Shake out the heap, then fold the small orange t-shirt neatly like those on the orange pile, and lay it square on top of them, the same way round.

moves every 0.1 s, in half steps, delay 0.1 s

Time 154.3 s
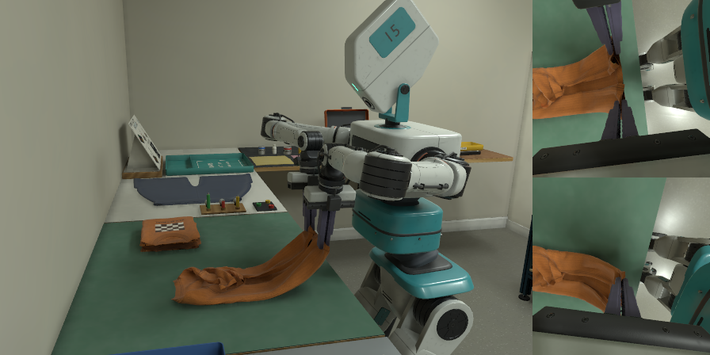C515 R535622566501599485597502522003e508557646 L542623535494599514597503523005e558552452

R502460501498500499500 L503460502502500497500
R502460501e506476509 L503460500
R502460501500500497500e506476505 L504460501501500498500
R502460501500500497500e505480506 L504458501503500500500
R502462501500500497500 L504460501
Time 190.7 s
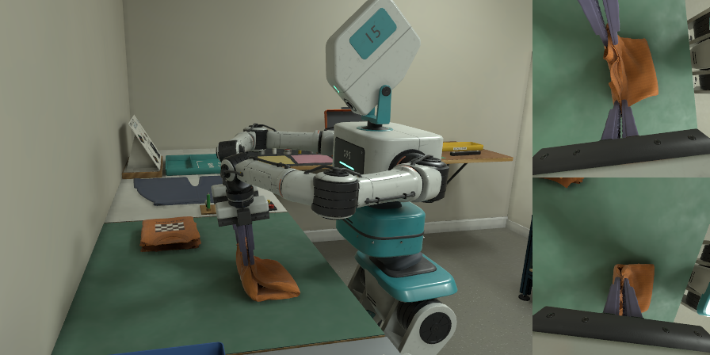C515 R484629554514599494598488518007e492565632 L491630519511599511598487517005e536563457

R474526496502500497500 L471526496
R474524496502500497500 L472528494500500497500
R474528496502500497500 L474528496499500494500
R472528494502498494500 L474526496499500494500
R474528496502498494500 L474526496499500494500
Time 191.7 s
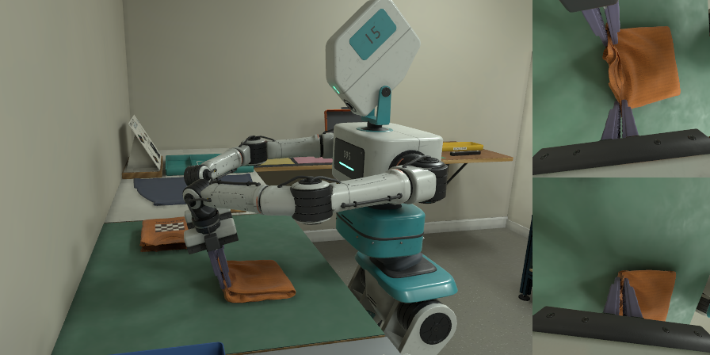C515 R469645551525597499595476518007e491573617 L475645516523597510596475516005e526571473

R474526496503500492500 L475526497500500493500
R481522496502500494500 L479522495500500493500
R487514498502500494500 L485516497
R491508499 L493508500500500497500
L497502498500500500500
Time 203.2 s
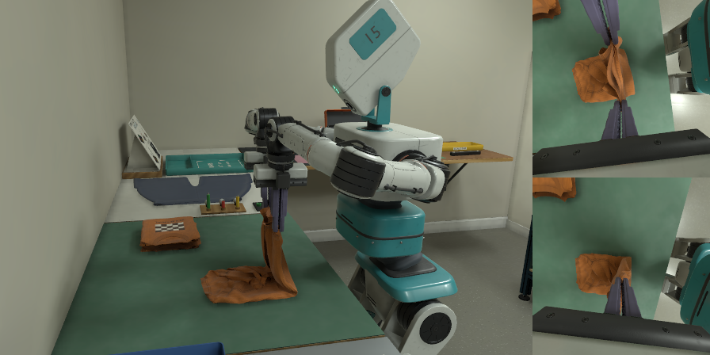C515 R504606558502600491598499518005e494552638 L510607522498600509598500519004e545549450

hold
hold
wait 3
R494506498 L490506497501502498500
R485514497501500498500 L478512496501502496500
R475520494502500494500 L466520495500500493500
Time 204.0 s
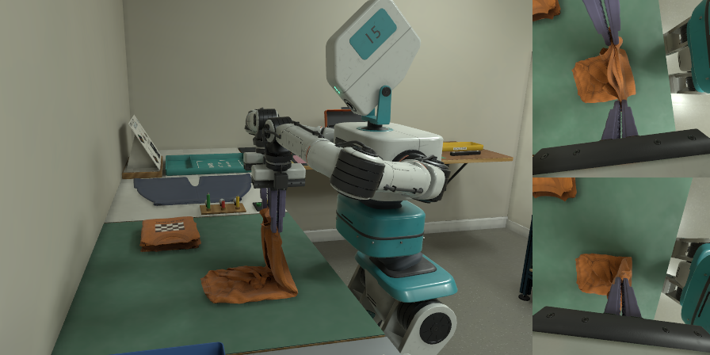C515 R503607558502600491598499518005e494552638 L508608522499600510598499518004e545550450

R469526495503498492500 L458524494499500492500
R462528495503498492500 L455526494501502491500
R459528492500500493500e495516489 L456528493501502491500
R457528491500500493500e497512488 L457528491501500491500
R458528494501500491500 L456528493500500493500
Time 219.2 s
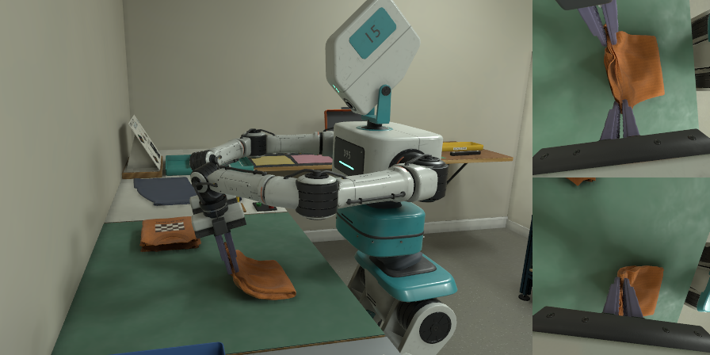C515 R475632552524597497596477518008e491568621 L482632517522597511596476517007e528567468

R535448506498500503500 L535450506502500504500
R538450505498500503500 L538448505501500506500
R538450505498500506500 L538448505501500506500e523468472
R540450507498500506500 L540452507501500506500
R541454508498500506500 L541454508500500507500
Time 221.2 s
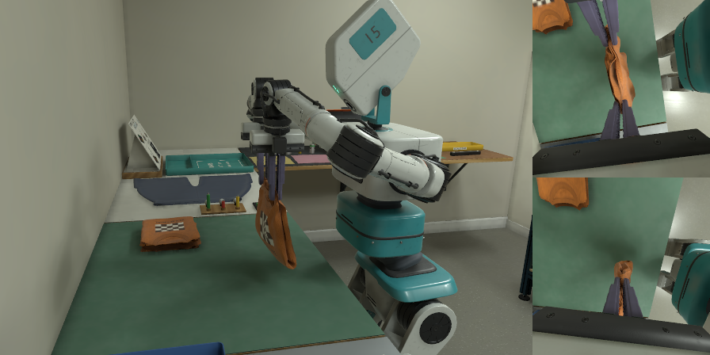C515 R501585557501600491598500518008e497541635 L508585522499600508598500518007e544541454

hold
hold
hold
hold
hold
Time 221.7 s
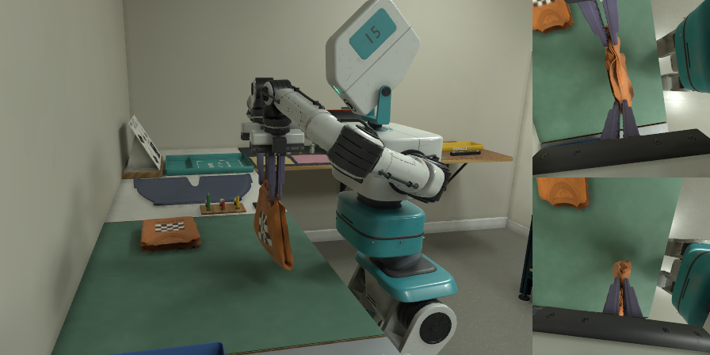C515 R501585557501600491598500518008e497541635 L508585522499600508598500518007e544541454

hold
hold
hold
B495500500
B485500500
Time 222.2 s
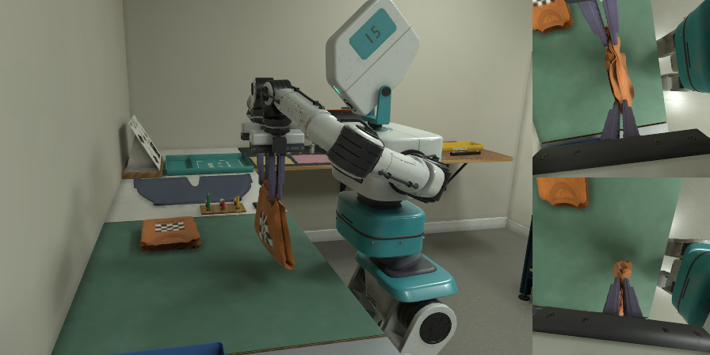C515 R501586557501600491598500518008e497541635 L508585522499600508598500518007e544541454

R503498500 B472500500
B461500500
B451500500
B445500499
B440500499
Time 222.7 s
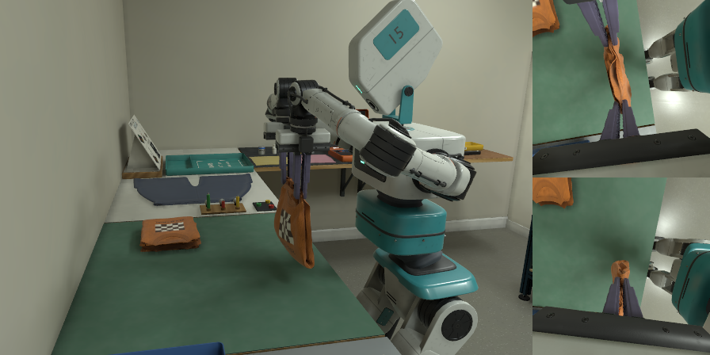C515 R520586562502600491598500518008e513541639 L527585527499600509598499518007e561541458

B438500500
B439500500
B443500500
B448500500
B456500500
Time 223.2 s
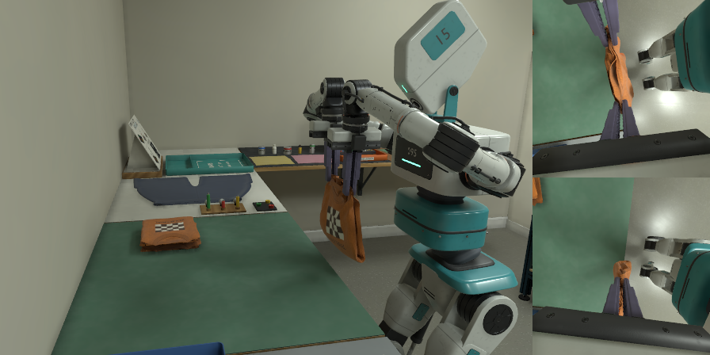C515 R553585570501600491598500518008e546541647 L560585535499600508598500518007e593541466

B466500499
B477500499
B489500500
B498500497
B502500490
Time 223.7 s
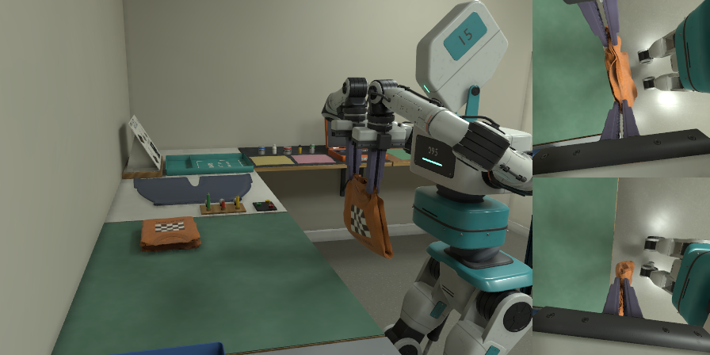C515 R567585573501600491598501517008e563541651 L574585538499600508598500518007e610541470

B501500481
B500500472
B499500463
R500500503 B499500455
L499500502 B500500447
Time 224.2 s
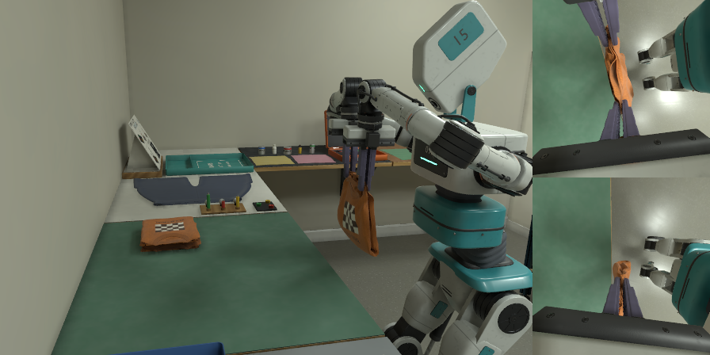C515 R566585583500600491600500507008e569541659 L569585547500600509600500507007e600541475

B500500441
B500500435
B500500431
L502500501500502500500 B500500427
B500500424
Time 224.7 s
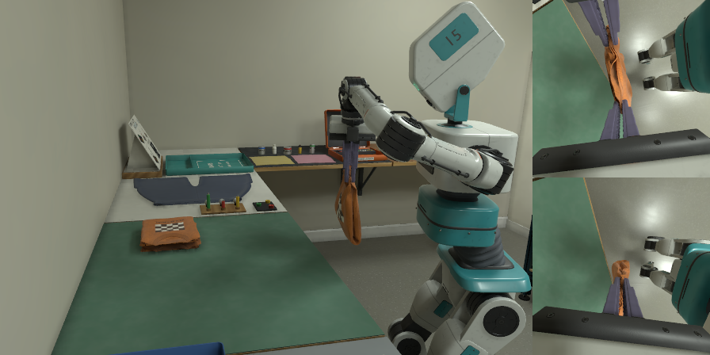C515 R569585606498600491598500482008e590541679 L563585571502600508598500483007e576541492

B500500422
L500498500 B500500421
B500500421
B500500423
L500500500 B500500426
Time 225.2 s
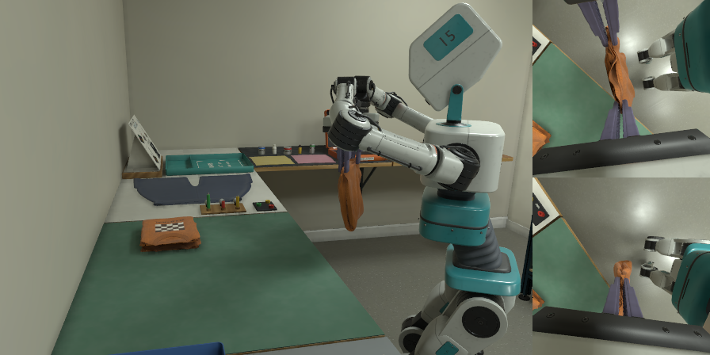C515 R581585633496600492588500453008e622541695 L565585601505600507588499453007e553541522

B500500429
B500500434
B500500439
B500500446
B500500453
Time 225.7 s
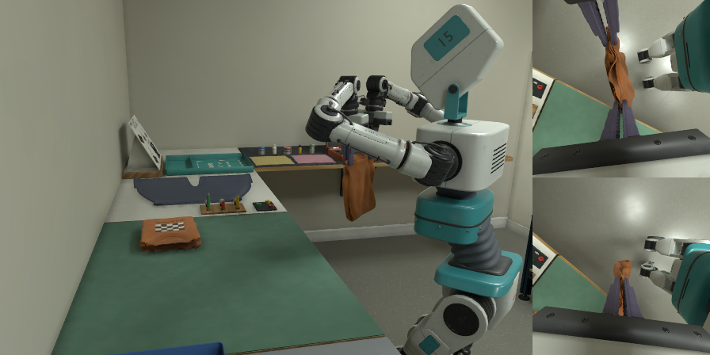C515 R597585652494600493573500432008e654541702 L573585625506600506573499432007e541541553

B500500460
B500500469
L498500499 B500500478
R498500499 B500500487
R498500499501500498500 L500500497
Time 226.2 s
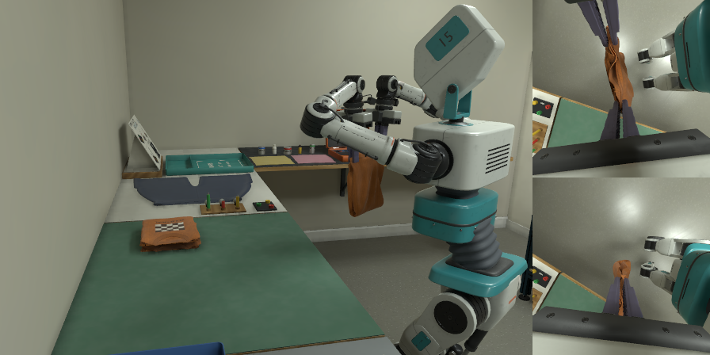C515 R606585659493600494564500423008e671541701 L579585636507600505564500423007e538541570

B506500506
B516500518
B527500530
R494502501 L494502501 B536501540
B545502549
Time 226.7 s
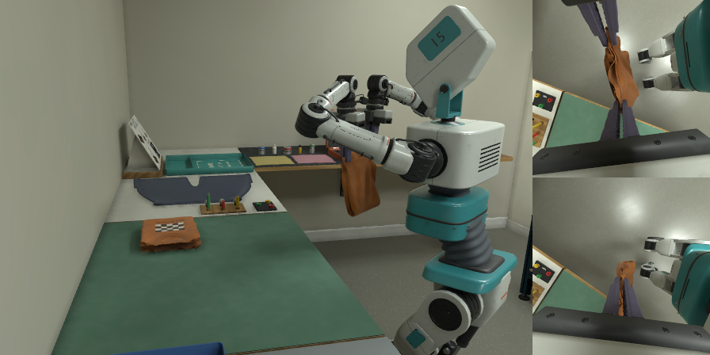C515 R595585661494600494569500428008e661541706 L570585636506600506569500427007e534541569

B552503557
L497502500500498500500 B558504564
B562504569
R498500499 L498500499 B564504572
R498500499 B565504573
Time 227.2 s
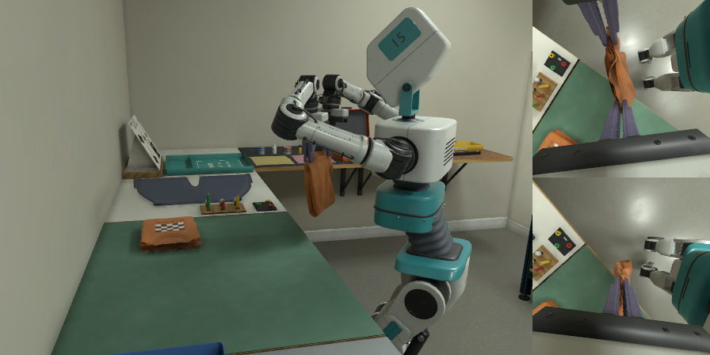C515 R554585663495600493584500446008e609540722 L535585633504600507585500447007e518541560

B564504572
B561504568
B557504563
B551503557
B544502550
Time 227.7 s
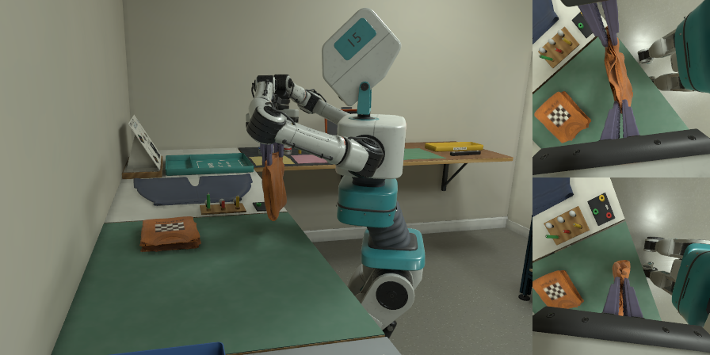C515 R509586654498600492596500470008e546540725 L499585620503600508596500471007e502541544

B536502541
R503498502499500502500 B526501530
B516500518
L503498502
hold
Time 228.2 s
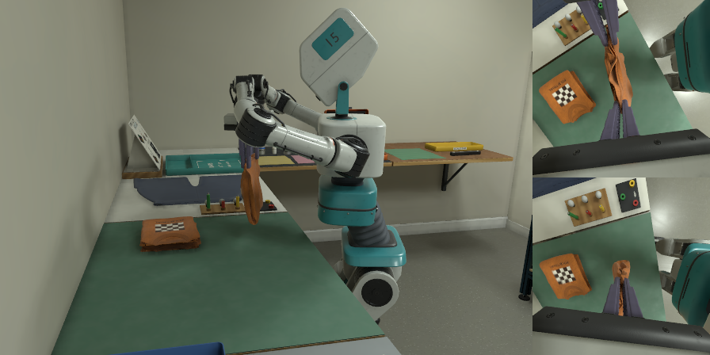C515 R490586646498600492598500482008e514541720 L485585610502600508598500483007e495541534

hold
L500500500500500500500
hold
hold
hold
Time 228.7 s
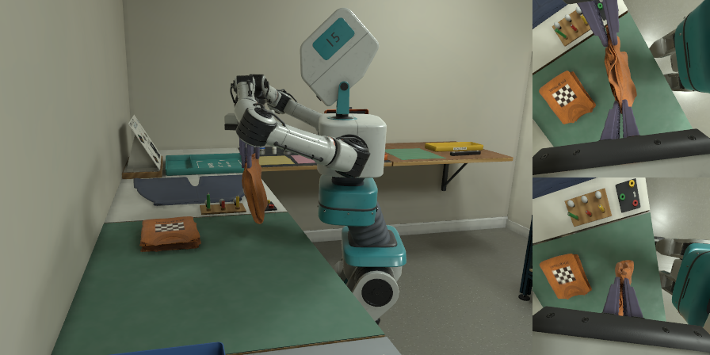C515 R491585646498600491598500482008e514541720 L485585611502600508598500482007e495541534

hold
hold
hold
hold
hold
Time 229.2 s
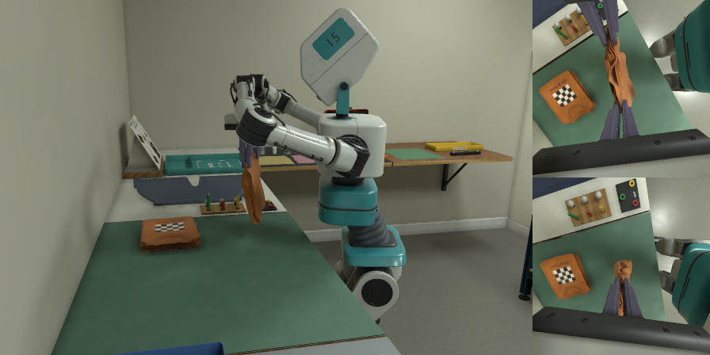C515 R491585646498600491598500482008e514541720 L485585611502600508598500482007e495541535

hold
hold
hold
hold
hold
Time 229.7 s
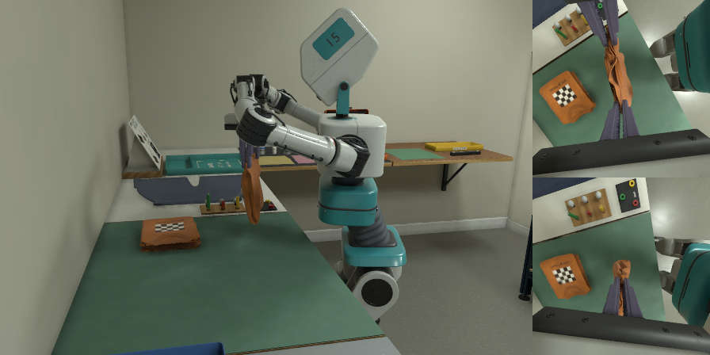C515 R491585646498600491598500482008e514541720 L485585611502600508598500482007e495541535

hold
hold
hold
hold
hold
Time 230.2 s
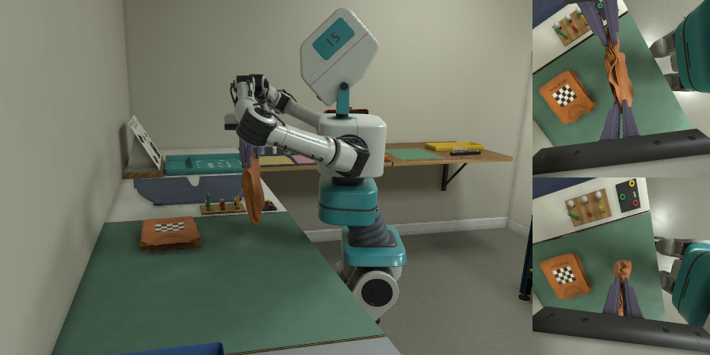C515 R491585646498600491598500482008e514541720 L485585611502600508598500482007e495541534

hold
hold
hold
hold
hold
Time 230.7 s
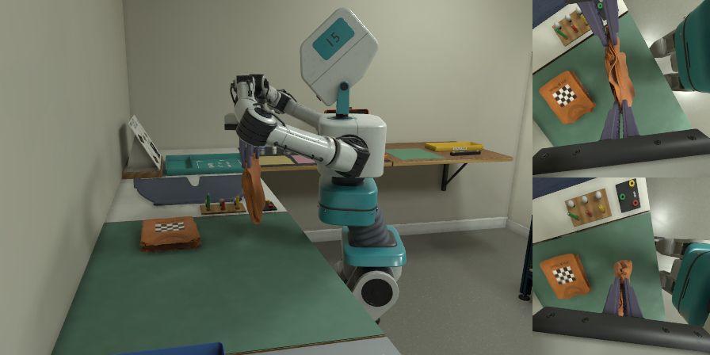C515 R491585646498600491598500482008e514541720 L485585611502600508598500482007e495541534

hold
hold
hold
R490500503499504502500 L486500505499504504500
R481498506499508502500 L469498509500508507500
R469496509498512503500 L452498515497510510500
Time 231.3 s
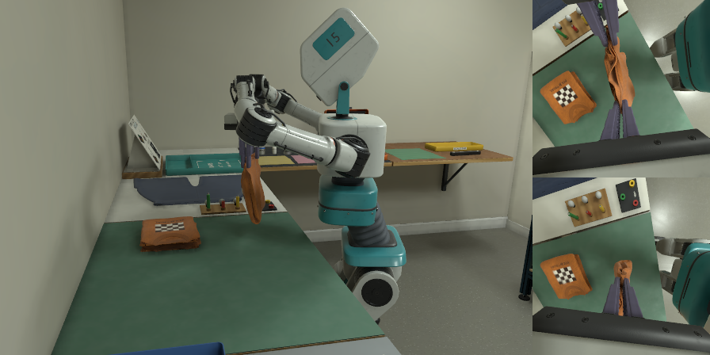C515 R490585646497600491598501481008e514541720 L484585611500600508598501481007e495541535

R459496512496516505500 L441498519497514515500
R458496514496518505500 L436496520497516518500
R456496513495516506500 L436494520497516518500
R455496511497516508500 L436494520497516518500e497490525
R456496513498518506500 L435496522497516518500
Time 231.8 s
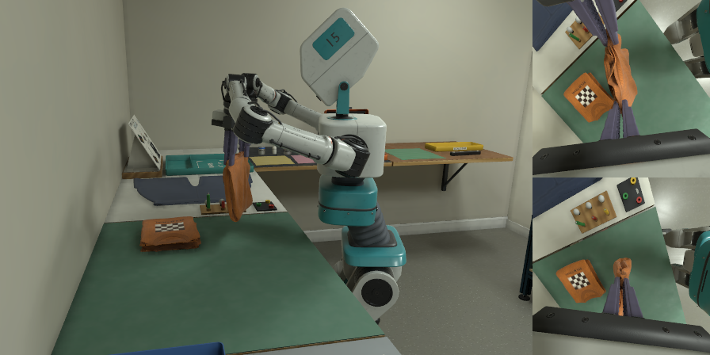C515 R479584649492599489594504467008e515541722 L468584616489599506594513468007e492540543

R459496512496518505500 L435496522497516518500
R459496512495518506500 L436496520500518517500
R459500512497518508500 L438498521500518517500
R461502509499518509500 L442502522503518517500
R463504507499520509500 L444504523503518517500
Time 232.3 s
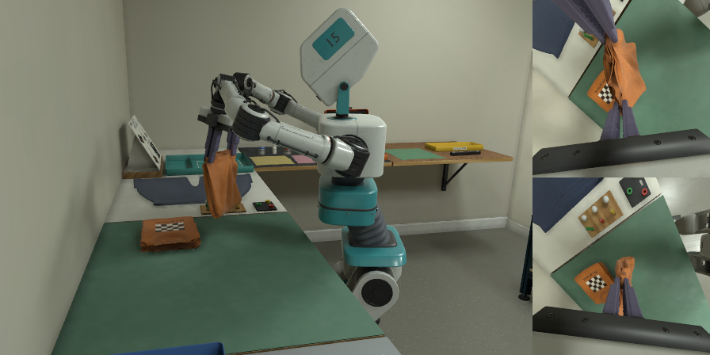C515 R468584653485598488587507451008e515542722 L450583622475597507584525452007e491540549

R463504507499520509500 L445504524503520517500
R463504507499520509500 L445504524503520517500e497506508
R463504507499520509500 L444504523503518517500e498504506
R463502507499520509500 L444502523504518518500
R463502510499520509500 L444504526503520517500
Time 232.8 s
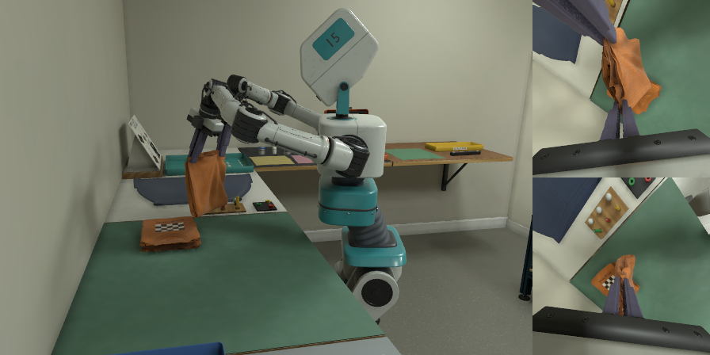C515 R457585655475596490575513435008e514542721 L434585629463592515569538439007e490542553

R463504510497520510500 L444504526503520517500
R463504510496520509500 L445502524503518517500
R464504509499520509500 L448504524504518515500
R464506506500520510500 L448506527505520516500
R464506506500520510500 L450508525507520515500
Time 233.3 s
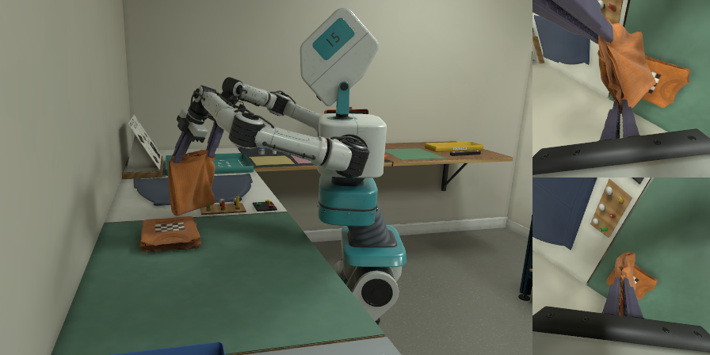C515 R447586658466594494560517421008e513543720 L419586636453585525551549429007e488547556

R465508504500522507500 L453506527507520515500
R466508505501522508500 L454508529507520515500
R466508505500520510500 L453508527508520513500
R466506505500520510500 L451508526508520513500
R465508504501522508500 L454508529508520513500
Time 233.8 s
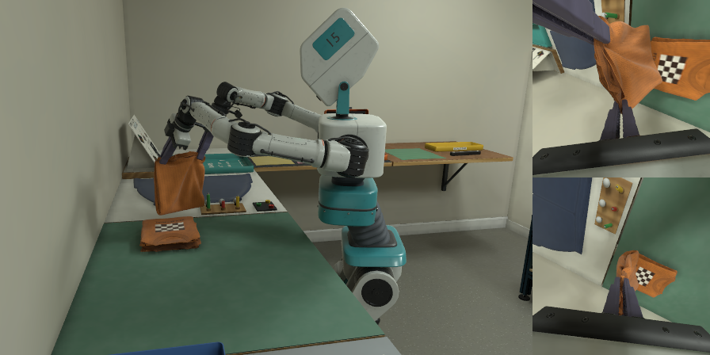C515 R437588659458591502541521411008e511543715 L405588643449577539529558424007e486554560

R466514503503522507500 L456512527506522512500
R470518500502520504500 L460518525506522509500
R476518502502518504500 L468518521506518505500
R484514501503514502500 L478514514505512504500
R493506500502506501500 L490506507
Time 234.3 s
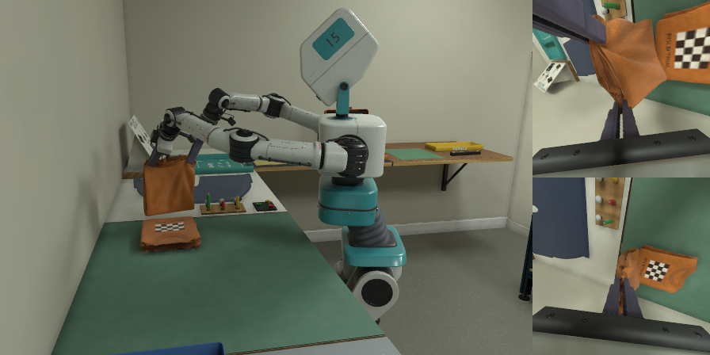C515 R428593660455588513522525406008e507544708 L394592650453570554510565424007e485560571

L498500503500502503500
hold
hold
hold
hold
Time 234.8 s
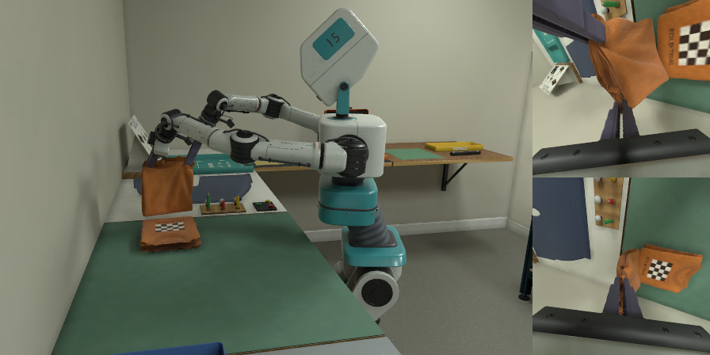C515 R427593660455588514519525405008e507544706 L393593651453569556507565425007e486561573

hold
hold
hold
hold
hold
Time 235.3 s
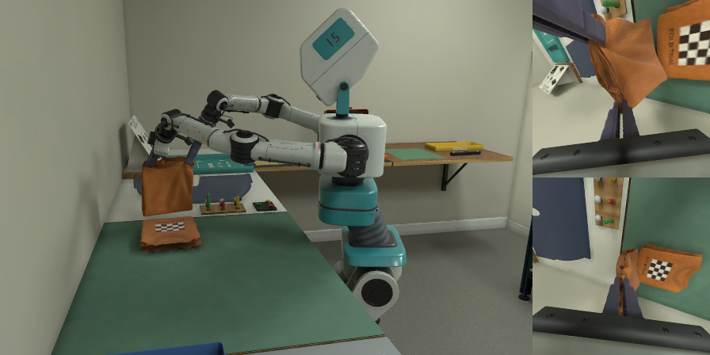C515 R427593660455588514519525405008e507544706 L393593651453569555507565425007e486561573

hold
hold
hold
hold
hold
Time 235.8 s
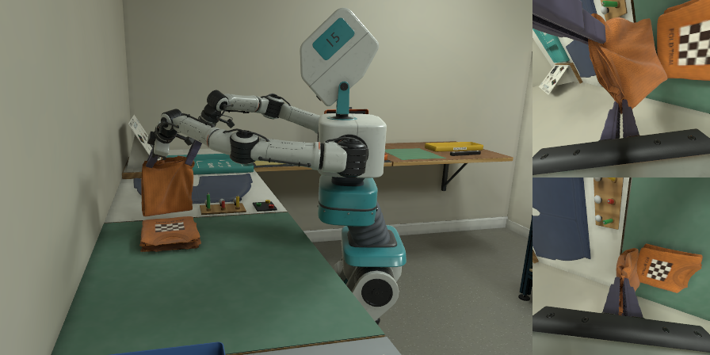C515 R427593660455588514519525405008e507544706 L393593651453569555507565425007e486561573

hold
hold
hold
hold
R498502499500504503500 L499502504502502501500
R497504500502506504500e501494496 L497504510502504504500
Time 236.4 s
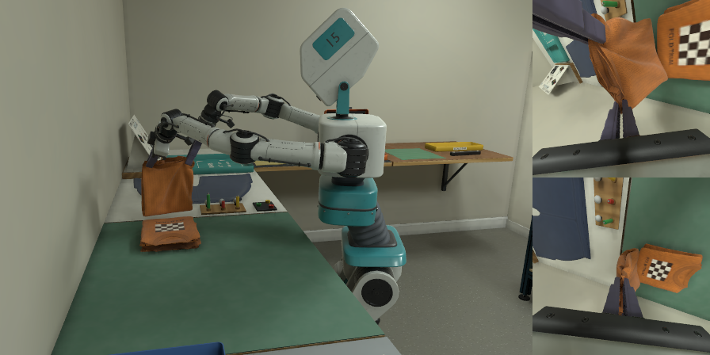C515 R427593660455588515519525405008e507544706 L393593651453569556506565425007e486561573

R497506500504506505500 L494508518504506508500
R497506500503508507500 L494508522506508509500
R499510502504510508500 L494510525506508509500
R499510502505512506500 L492510524506506509500
R497514500504508505500 L496514519505506506500
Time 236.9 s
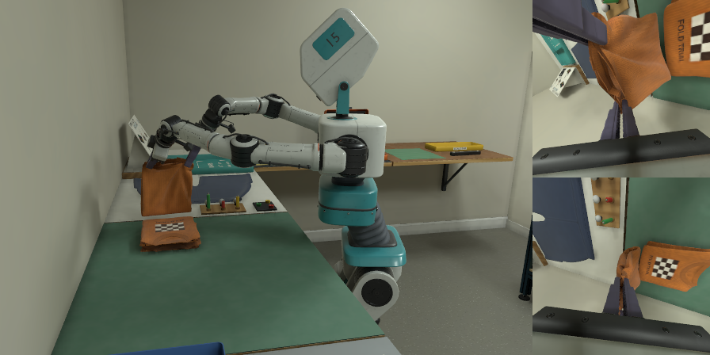C515 R426595660451584521509529405008e506544705 L391596657452563561497569427007e486564575

R497520500502506504500 L497520515502506504500
R499524502 L496524509
R498524499500502500500 L499524509
R498518499 L498520506502502501500
R500514500 L498514503
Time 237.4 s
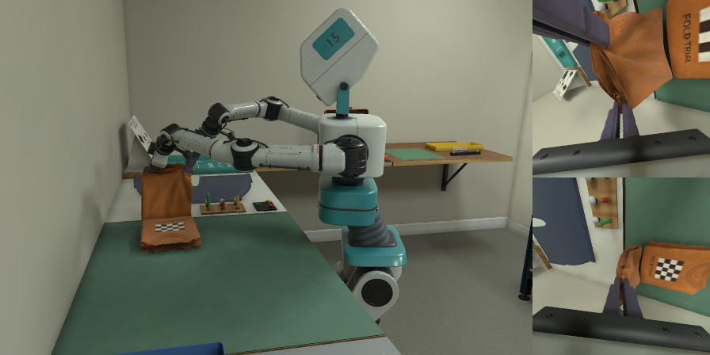C515 R426601660450583525505531405008e505546703 L391601660453561564493570429007e486568578

hold
R500502500
hold
hold
hold
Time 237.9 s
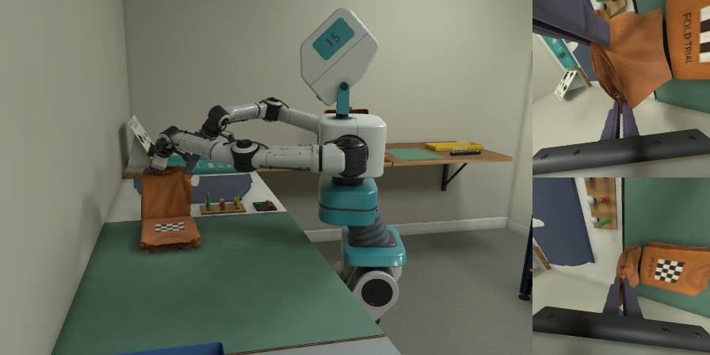C515 R426603660450583525505531405008e505547703 L390603660453561564493570429007e487569579

L499500502
hold
L500500500
hold
hold
